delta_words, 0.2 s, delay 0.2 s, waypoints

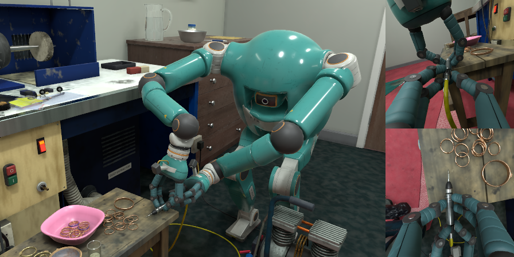R -67 519 827, -25 96 -14, -78 -11 62, 8, tips 0 -13 144, 12 11 145, -12 13 146. L -36 532 871, -59 6 -81, -76 28 58, 0, tips 0 9 145, 12 -14 147, -12 0 143. Camera 996, 1 33 94, 100 -3 0

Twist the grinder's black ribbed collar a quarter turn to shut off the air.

R down 14 away 1 tipright 1 close 8t500526486i500479490m500477490 L down 1 near 1 tipaway 0t500479488i500523489m500505497
